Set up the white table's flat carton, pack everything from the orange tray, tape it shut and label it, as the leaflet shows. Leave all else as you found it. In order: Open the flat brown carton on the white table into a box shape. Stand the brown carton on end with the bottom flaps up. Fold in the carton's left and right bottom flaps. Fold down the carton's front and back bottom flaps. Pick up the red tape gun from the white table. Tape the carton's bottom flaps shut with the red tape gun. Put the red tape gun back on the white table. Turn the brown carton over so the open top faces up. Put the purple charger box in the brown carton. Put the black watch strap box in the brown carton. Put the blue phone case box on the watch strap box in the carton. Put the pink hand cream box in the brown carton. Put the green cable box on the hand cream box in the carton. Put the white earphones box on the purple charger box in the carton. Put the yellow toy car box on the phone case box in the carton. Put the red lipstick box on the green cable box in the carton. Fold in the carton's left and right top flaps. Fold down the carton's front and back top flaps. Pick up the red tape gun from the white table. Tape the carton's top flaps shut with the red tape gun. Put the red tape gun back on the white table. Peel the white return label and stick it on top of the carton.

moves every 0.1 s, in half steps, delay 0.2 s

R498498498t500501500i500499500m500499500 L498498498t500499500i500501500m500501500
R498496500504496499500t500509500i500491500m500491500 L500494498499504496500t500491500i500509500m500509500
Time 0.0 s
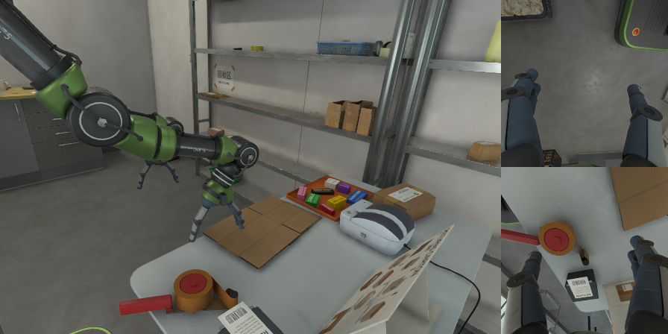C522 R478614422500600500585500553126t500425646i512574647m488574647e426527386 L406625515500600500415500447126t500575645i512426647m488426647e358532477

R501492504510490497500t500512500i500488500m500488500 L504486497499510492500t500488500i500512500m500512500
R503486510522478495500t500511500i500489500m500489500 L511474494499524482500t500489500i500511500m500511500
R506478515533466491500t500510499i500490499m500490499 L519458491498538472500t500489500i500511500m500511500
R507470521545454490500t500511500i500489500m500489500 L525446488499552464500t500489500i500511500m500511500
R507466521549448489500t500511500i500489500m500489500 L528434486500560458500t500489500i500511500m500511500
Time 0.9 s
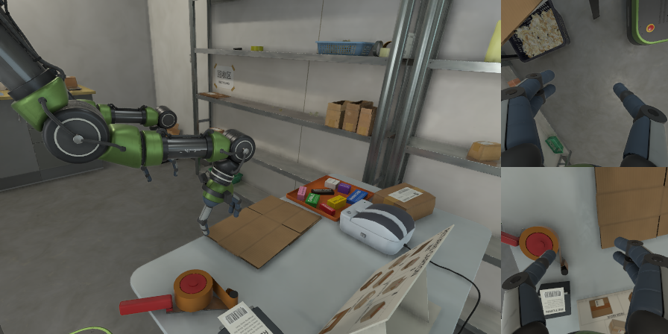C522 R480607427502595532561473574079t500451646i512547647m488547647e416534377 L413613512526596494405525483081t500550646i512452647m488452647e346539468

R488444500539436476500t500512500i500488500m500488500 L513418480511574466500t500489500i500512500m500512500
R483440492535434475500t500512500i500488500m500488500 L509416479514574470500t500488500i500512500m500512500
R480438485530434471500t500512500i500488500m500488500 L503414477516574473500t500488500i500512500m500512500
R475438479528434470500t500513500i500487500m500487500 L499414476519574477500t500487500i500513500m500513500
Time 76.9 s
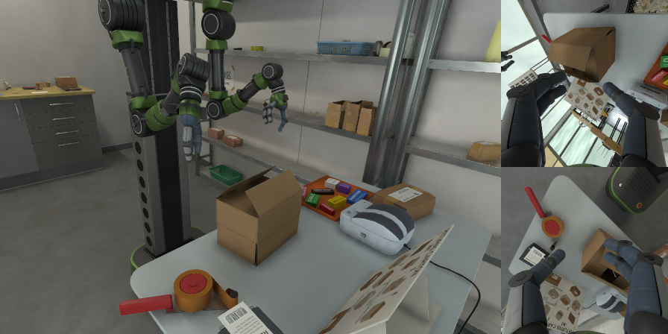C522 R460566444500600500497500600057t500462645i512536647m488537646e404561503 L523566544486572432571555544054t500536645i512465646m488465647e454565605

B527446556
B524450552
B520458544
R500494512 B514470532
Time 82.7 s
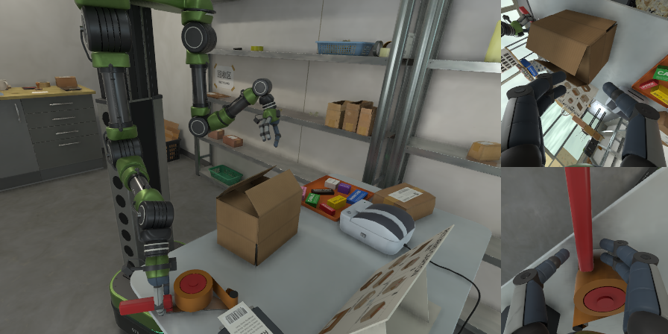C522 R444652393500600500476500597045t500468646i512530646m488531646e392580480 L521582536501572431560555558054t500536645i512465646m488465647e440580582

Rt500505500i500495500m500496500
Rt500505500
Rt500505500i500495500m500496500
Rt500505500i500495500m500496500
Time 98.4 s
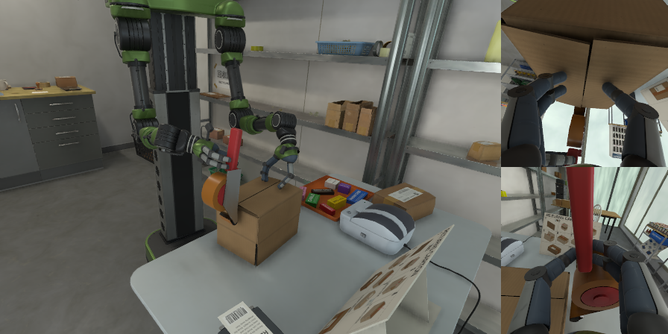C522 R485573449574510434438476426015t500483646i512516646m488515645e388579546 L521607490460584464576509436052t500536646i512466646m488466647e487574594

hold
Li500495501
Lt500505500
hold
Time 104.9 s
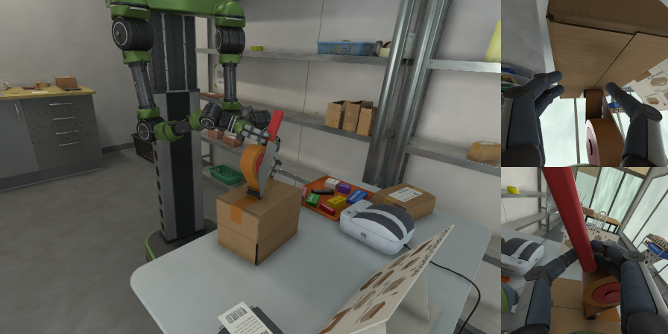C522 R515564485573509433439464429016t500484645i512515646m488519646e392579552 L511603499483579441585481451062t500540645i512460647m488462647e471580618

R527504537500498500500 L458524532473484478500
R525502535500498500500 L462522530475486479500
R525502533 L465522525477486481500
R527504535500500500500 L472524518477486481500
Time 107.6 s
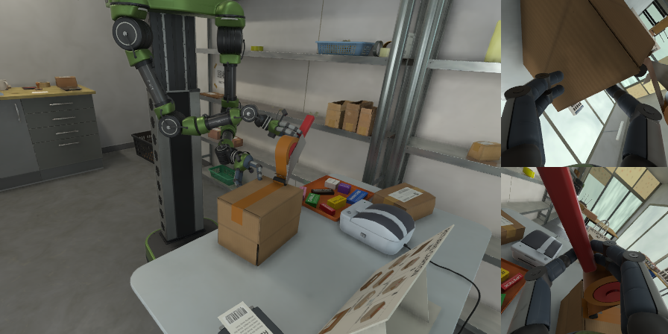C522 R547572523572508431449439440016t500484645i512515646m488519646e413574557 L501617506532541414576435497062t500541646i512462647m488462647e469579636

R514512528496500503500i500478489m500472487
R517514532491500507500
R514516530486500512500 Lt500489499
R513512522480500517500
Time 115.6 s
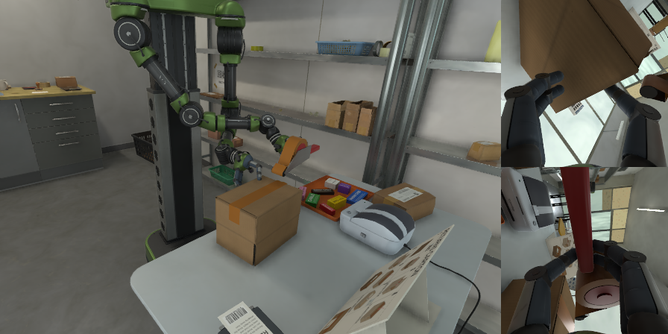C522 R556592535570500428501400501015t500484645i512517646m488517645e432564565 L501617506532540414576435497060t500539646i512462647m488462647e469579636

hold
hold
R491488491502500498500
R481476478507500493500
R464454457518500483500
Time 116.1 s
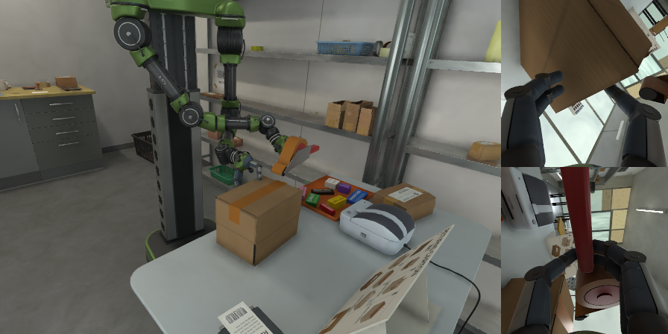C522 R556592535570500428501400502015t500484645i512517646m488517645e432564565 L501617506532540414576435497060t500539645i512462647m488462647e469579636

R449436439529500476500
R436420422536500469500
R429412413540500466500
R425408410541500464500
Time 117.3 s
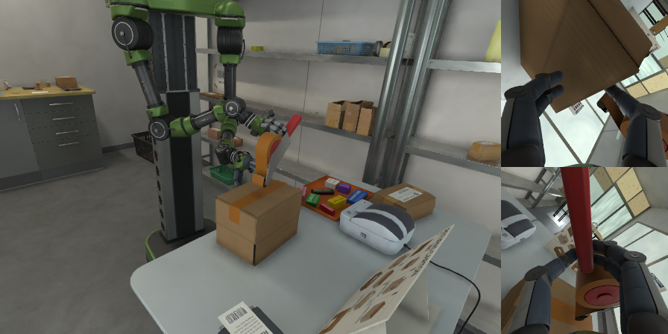C522 R527565500571507430462421453015t500484645i512517646m488517645e403577552 L501617506532540414576435497061t500539645i512462647m488462647e469579636

R406466390527500476500
R406466390529500476500
R408468390529500476500
R408472390529502476500
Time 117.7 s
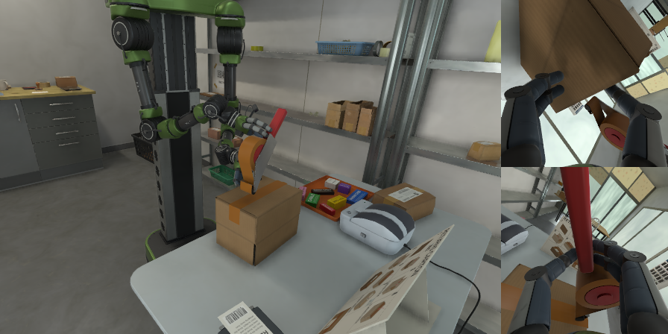C522 R511559480572508431450437440015t500484645i512517646m488517646e394579549 L501617506532540414576435497061t500540645i512462647m488462647e469579636

R410484392527502476500
R413510397527502476500 Lt500490500
R418538405525500478500
R430568419522500481500
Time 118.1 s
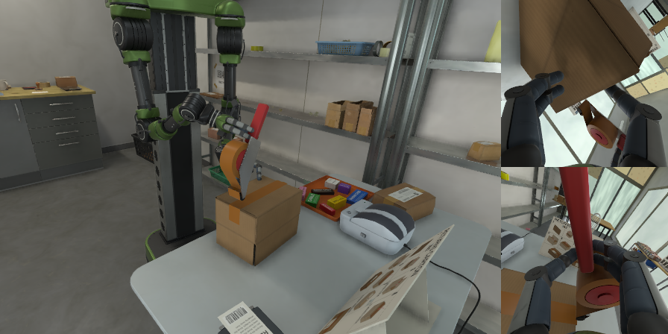C522 R498556465573509433443453432015t500484645i512517646m488517646e392579546 L501617506532540414576435497061t500540645i512462647m488462647e469579636

R442588435518500483500
R462592459514502488500 Lt500489499
R479584477509502491500
R491556491
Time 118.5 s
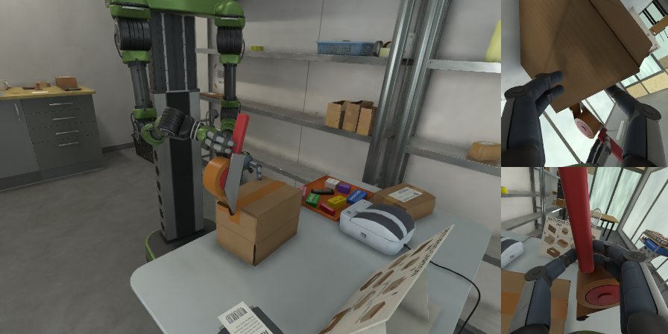C522 R486565451575510434439469427015t500484645i512517646m488517646e389579544 L501617506532540414576435497061t500540646i512462647m488462647e469579636

R498530498
hold
Lt500489499
hold
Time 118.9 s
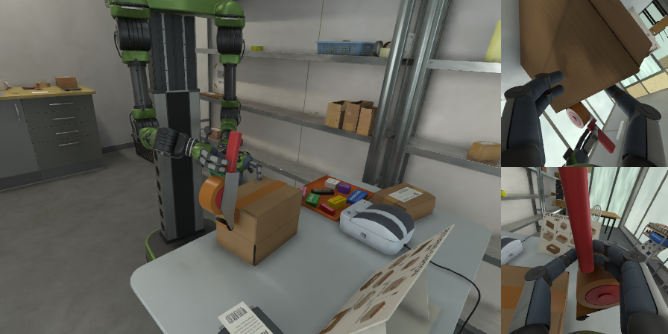C522 R484576448574509434437475426015t500484645i512517646m488517646e387579545 L501617506532540414576435497061t500540646i512462647m488462647e469579636

hold
Lt500488499
hold
R503496504500500500500
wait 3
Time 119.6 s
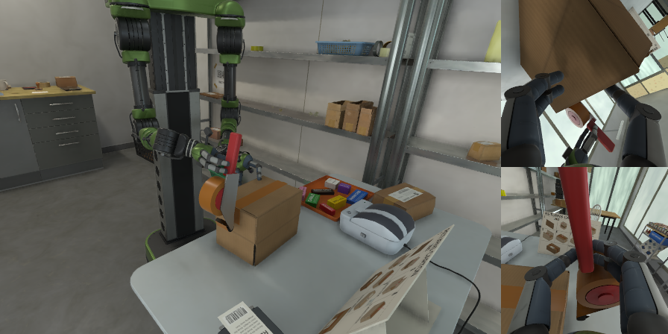C522 R484576448574510434437475426015t500484645i512517646m488517646e388579545 L501617506532540414576435497061t500540646i512462647m488462647e469579636

hold
R503498504502500498500
R505498505505500495500
R508498511509500493500 Lt500488498
R510498513513500490500
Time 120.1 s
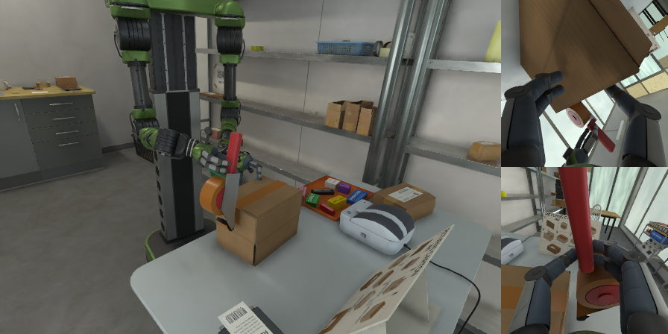C522 R484576449575510434437477426015t500484645i512517646m488517646e388579545 L501617506532540414576435497061t500540646i512462647m488462647e469579636

R510496517514500488500 L500510502
R510496517516500486500
R510496517516500486500 L500510500t500488499
R510496517516500486500
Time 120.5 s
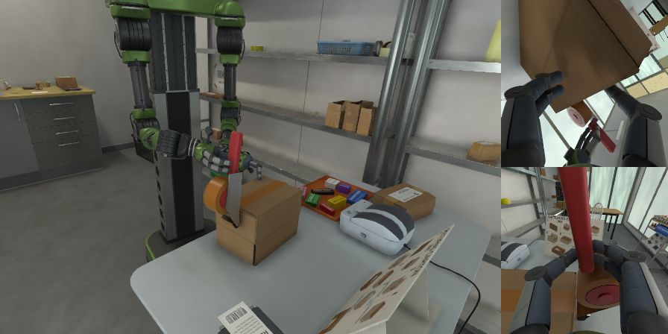C522 R486576450575510435436486424015t500484645i512517646m488517646e387579546 L501617506532540414576435497060t500539645i512462647m488462647e469579636

R510496515514498488500
R510496513512498488500
Rm500473488
R505498507
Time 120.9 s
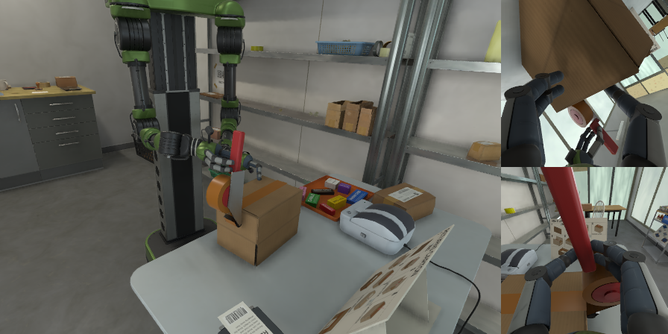C522 R487575453576510436436497424016t500485645i512516646m488520646e387579547 L501617506532540414576435498060t500539645i512462647m488462647e469579636

R503498506504500497500
hold
hold
Lt500488500
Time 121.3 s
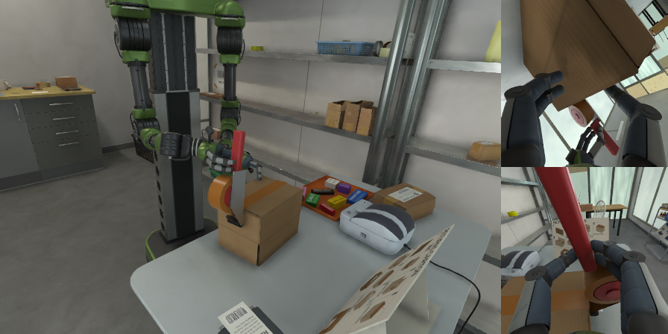C522 R488575453576510436436499424016t500485645i512516646m488520646e387579547 L501617506532540414576435498060t500539645i512462647m488462647e469579636

hold
R503494508502500498500
R508490513500500500500
R515482522495500505500 L500512500
R522474529491498507500 Lt500488499
R527470535487500510500
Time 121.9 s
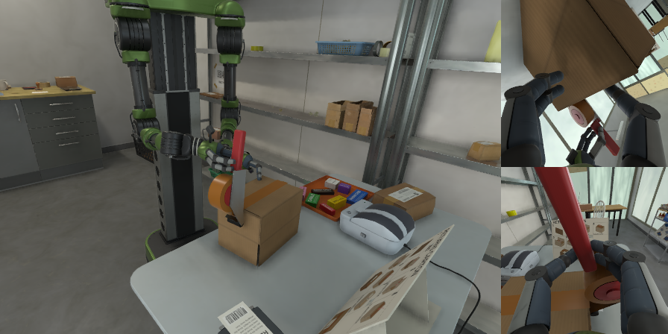C522 R488575454576510435435497424016t500485645i512515646m488520646e387579547 L501617506532540414576435498060t500539646i512462647m488462647e469579636

R529468536488500512500
R529470536486500512500
R527470535486500512500
R523474531487498510500
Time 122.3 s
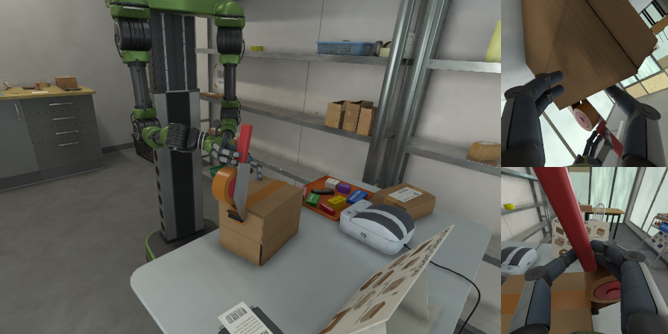C522 R493571459575510434436485425016t500485645i512515646m488520646e388579549 L501617506532540414576435498061t500539646i512462647m488462647e469579636

R520476529489498508500
R518480526493498507500
R517480524495500505500 Lt500488498
R517484524495500505500
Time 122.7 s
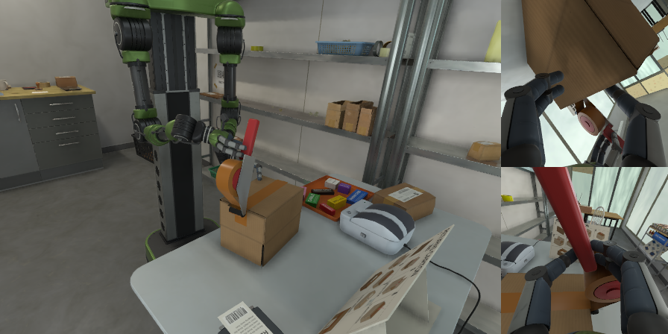C522 R496567463575509434438475426016t500485645i512515645m488520646e388579549 L501617506532540414576435498061t500540646i512462647m488462647e469579636

R520488525495500505500t500529484i500478490m500471487 Lt500487498
R520494527495500505500
R522498529497500505500
R527498537
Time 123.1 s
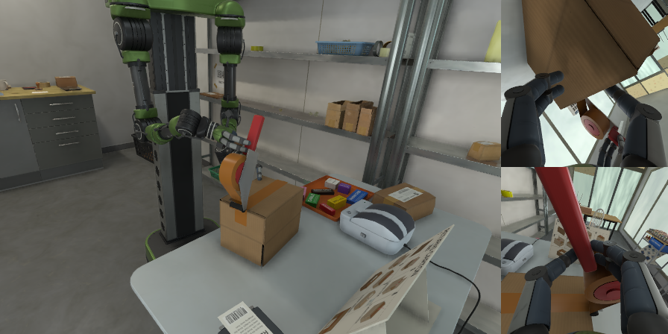C522 R498565466574509433438470427016t500485645i512515646m488520646e389579549 L501617506532540414576435498061t500540645i512462647m488462647e469579636

R532500542
R537500545
R537506547502500500500
R539506547
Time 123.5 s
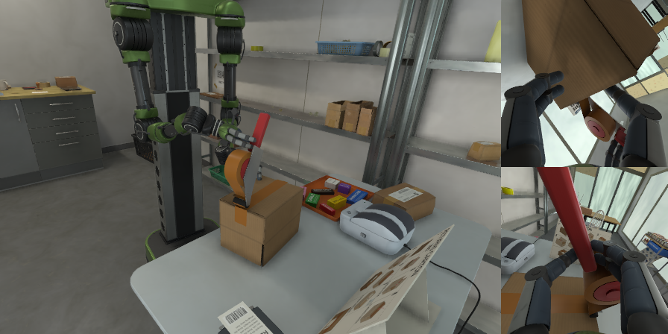C522 R504564472574509433439466428016t500485645i512516646m488520646e389579550 L501617506532540414576435498060t500539645i512462647m488462647e469579636

R539506547
R539506547502500500500
R537506545
R537508545500500500500
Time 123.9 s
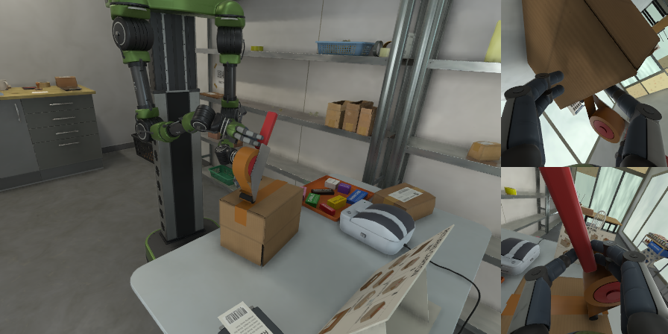C522 R510564479574509433439466428016t500485645i512516646m488520646e391579551 L501617506532540414576435498060t500539645i512462647m488462647e469579636

R537508545
R539508547 Lt500487499
R539508547502500502500
R539508547500500502500
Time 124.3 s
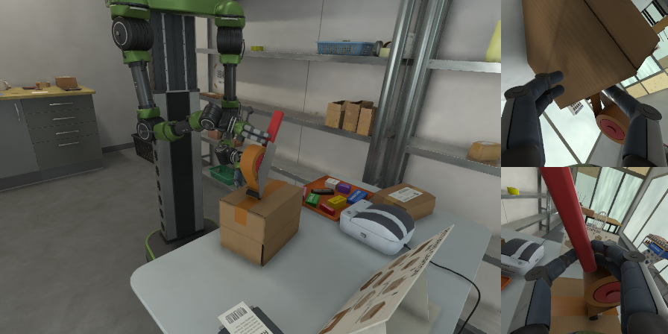C522 R515565486574508433439464429016t500485645i512516646m488520646e392579552 L501617506532540414576435498060t500539645i512462647m488462647e469579636

R537508547
R539508547500498500500
R539508549500498502500
R541510551498500502500
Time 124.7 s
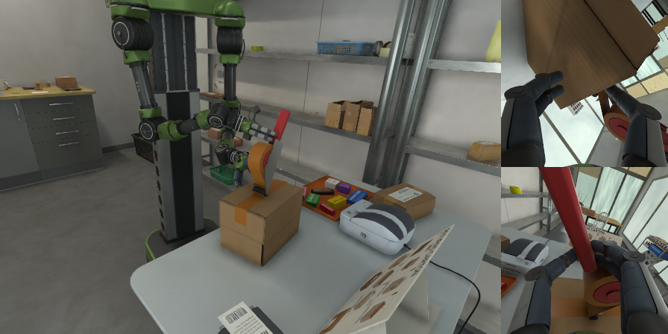C522 R522565493573509433440463429016t500485645i512516646m488520646e395579552 L501617506532540414576435498060t500539645i512462647m488462647e469579636

R544512552497500505500
R546514556495500507500
R547516558493500507500
R549518562491500509500
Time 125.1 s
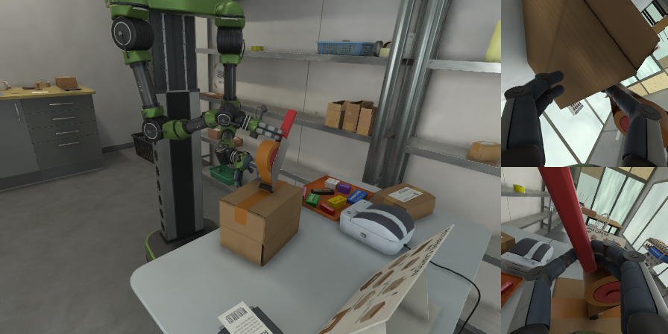C522 R528566501573509433441459431016t500485645i512516646m488520646e398578553 L501617506532540414576435498060t500539645i512462647m488462647e469579636

R551522561489500510500
R551522563489500510500
R551522563489500510500
R549522562489500510500
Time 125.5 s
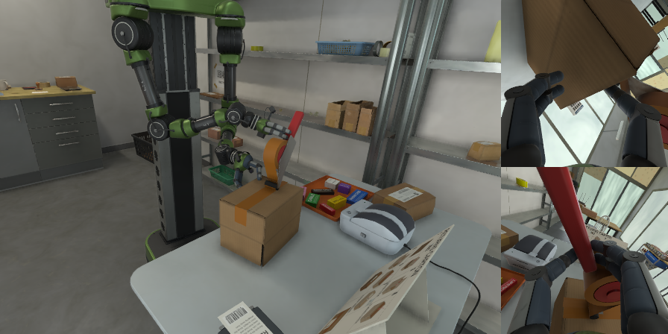C522 R536568511573508432444450434016t500485645i512516646m488520646e404577554 L501617506532540414576435498060t500539645i512462647m488462647e469579636

R547522558489498510500
R537518545493498507500
R527514533497500505500
R515508518
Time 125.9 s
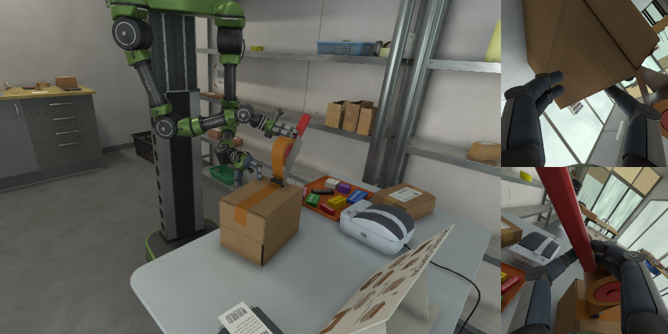C522 R543571519572507431447443438016t500485645i512515646m488520646e409575555 L501617506532540414576435498060t500539645i512462647m488462647e469579636

R507504509502500500500
hold
R498502500 Lt500487500
hold
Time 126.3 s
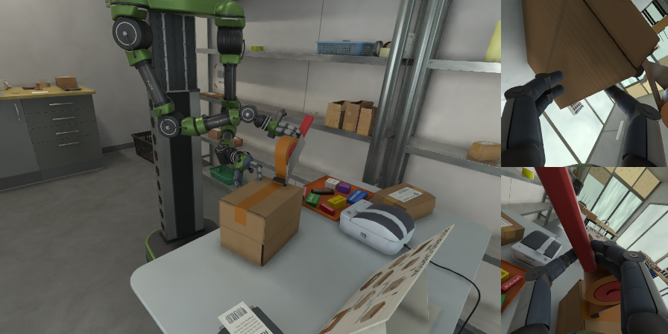C522 R546572523572507431448440439016t500485645i512515646m488520646e412574556 L501617506532540414576435498060t500539645i512462647m488462647e469579636

hold
R500504502t500529485i500478491m500470486
R503506508502500500500
R509510519500500502500 Lt500488499
R514514528496500503500 Lt500488498
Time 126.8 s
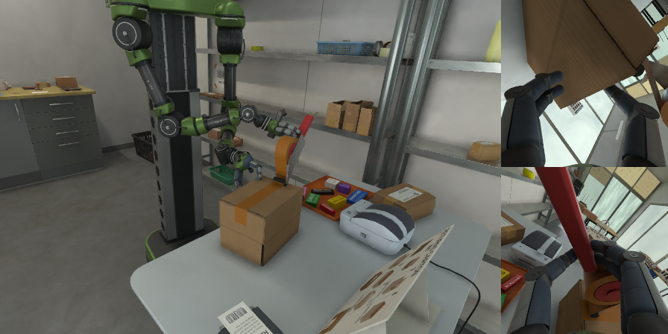C522 R546572523572507431448440439016t500485645i512515646m488520646e412574557 L501617506532540414576435498060t500539646i512462647m488462647e469579636

R516514530493500507500
R516514528489500510500
R513512522484500514500 Lt500488498
R508512517480500517500
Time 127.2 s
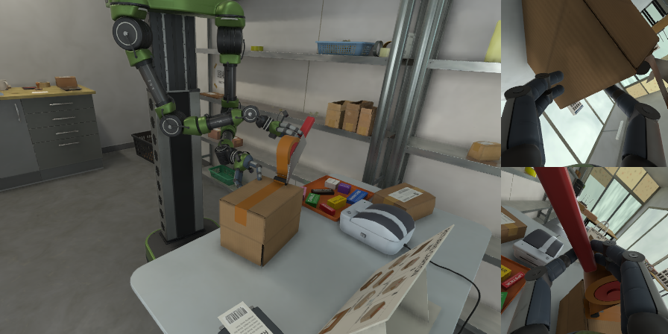C522 R549574527572507431451434442016t500485645i512515646m488520646e415573558 L501617506532540414576435498060t500539646i512462647m488462647e469579636

R508510513478500519500
R508508513476500519500
R515512518476500519500
R520516525478500517500
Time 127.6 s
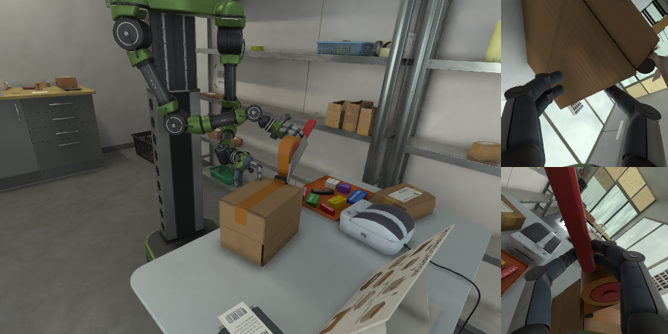C522 R550576530571506430459423451016t500484645i512516646m488518646e418572559 L501617506532540414576435498060t500539645i512462647m488462647e469579636

R525518531480500517500i500477490m500473487
R525518533482502515500
R522516527486500512500 Lt500489499
R515510522489500510500
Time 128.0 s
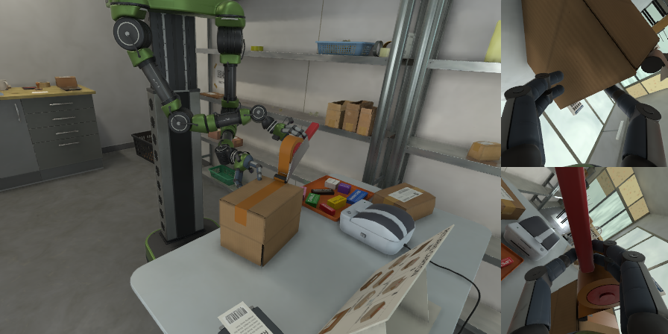C522 R554579534571505429466415460015t500484645i512516646m488517646e423570561 L501617506532540414576435498060t500539645i512462647m488462647e469579636

R508506511
hold
hold
hold
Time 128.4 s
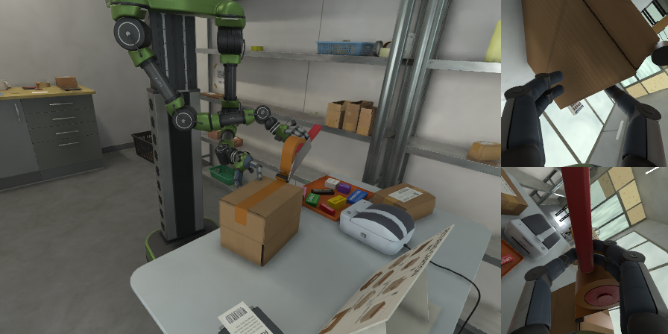C522 R556581537570505429470412464015t500484645i512516647m488517646e425568563 L501617506532540414576435498060t500539645i512462647m488462647e469579636

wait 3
R495498497
Ri500476489m500475488
hold
Lt500490499
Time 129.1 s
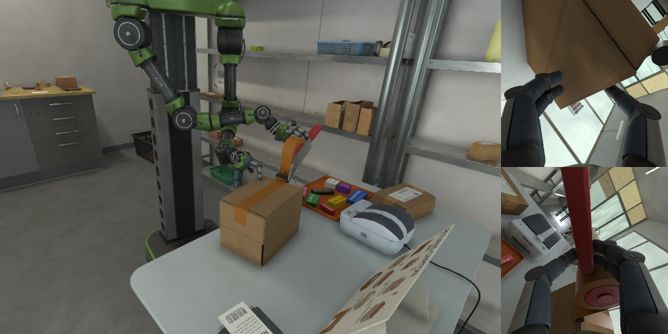C522 R556581537571505429470412464015t500484645i512516647m488517646e425568563 L501617506532540414576435498060t500539645i512462647m488462647e469579636

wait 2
R500504500496500503500
R502512502
R509526505493500505500
R511540509491500505500
R516548510489500510500
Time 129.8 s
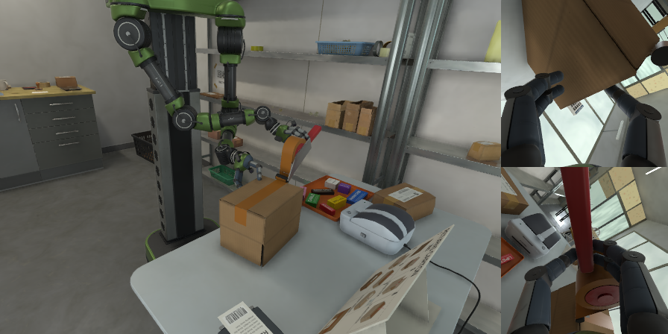C522 R556582537571505429470411464015t500484645i512516647m488517646e426568563 L501617506532540414576435498060t500539645i512462647m488462647e469579636

R513548508488500512500
R508538503482500517500
R502526498478500517500
R497516496476500519500
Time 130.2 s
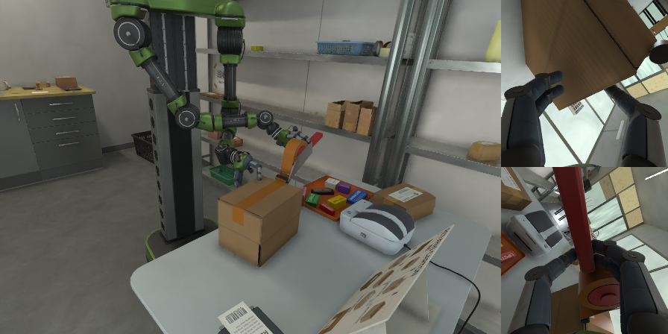C522 R559589539570504429475408470015t500484645i512516646m488518646e430565564 L501617505532540414576435497060t500539645i512462647m488462647e469579636

R495510495476500519500
R495504495478500519500 Lt500490500
R495502495480502517500
R495500497
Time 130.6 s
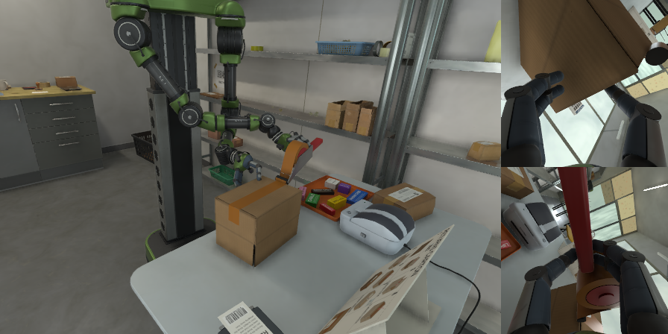C522 R559592539570502429484403482015t500484645i512517647m488517646e432564565 L501617505531540414576435497060t500539645i512462647m488462647e469579636

R496498499491500507500
R498498500 Lt500491499
hold
Rt500529485i500475488
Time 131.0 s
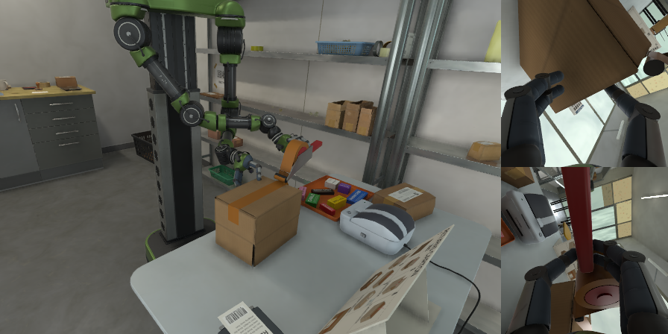C522 R559592538570501428490401488015t500484645i512517647m488517646e433563565 L501617505532540414576435497060t500539646i512462647m488462647e469579636

hold
R498496498500500500500
R497490496504500497500
R495480493509502493500
R494464485518502483500
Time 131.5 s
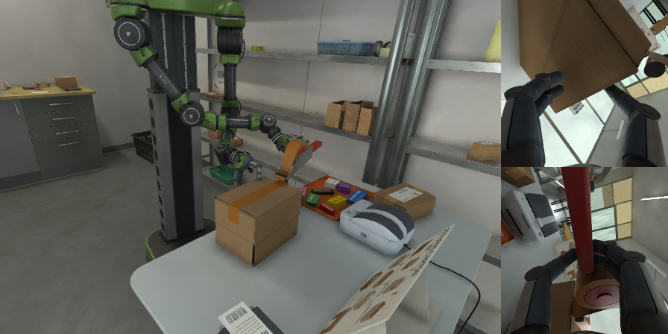C522 R559592538570501429490401488015t500484645i512516646m488517646e433563565 L501617505532540414576435497060t500539646i512462647m488462647e469579636

R491446479527504476500 L501514504
R490432473536504469500 L501516504t500492499
R490428471539504464500
R490454475530502471500
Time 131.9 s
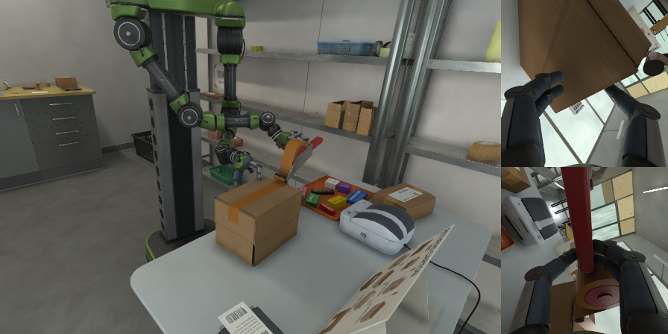C522 R558587536569503428481404478015t500484645i512516646m488517646e430566563 L501617505531540414576435497060t500539646i512462647m488462647e469579636

R496488486520500481500 L503516504
R499520494
R502534500 Lt500490499
R500534500
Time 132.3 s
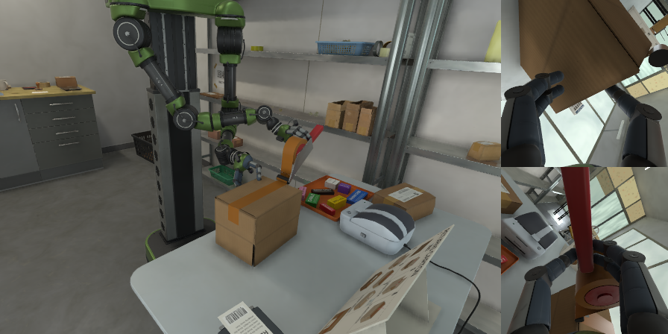C522 R557581532569505428467414462015t500484645i512516646m488517646e427567561 L501617505532540414575434497061t500540645i512462647m488462647e469579636

R498530500
Lt500490499
hold
L503516504
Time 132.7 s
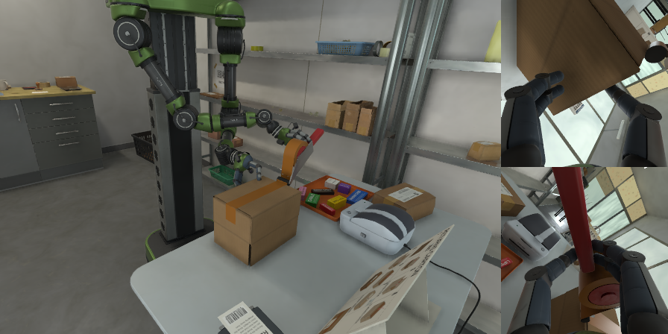C522 R558584533569504428466414462016t500484645i512516646m488518646e427567562 L501617505531540414575434497060t500539645i512462647m488462647e469579635

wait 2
R495506495 Lt500490500
R495504495
R497498496
R498496498
